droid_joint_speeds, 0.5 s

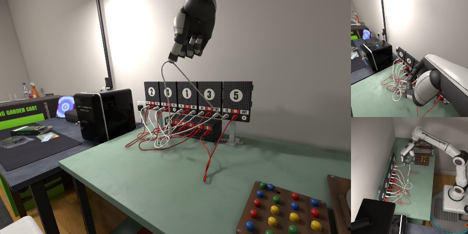R joints 25 10 74 -102 -109 171, 573 -52 1111, -21 37 -91, 87 50 0, 0, tips 25 57 156, 26 74 158, 9 64 89, -15 61 79, -31 59 72. Torso joints 328. Base. Camera 131 -386 1097, 77 58 -28, 59 -81 -6

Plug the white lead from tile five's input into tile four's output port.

[0.00, 0.00, 0.00, 0.00, 0.00, 0.00, 1.00, 0.000, 0.000, 0.000, 0.000, 0.000, 0.000, 0.000, 0.000, 0.000, 0.000, 0.000, 0.000, 0.000, 0.000, 0.000, 0.000, 0.000, 0.000, 0.000]
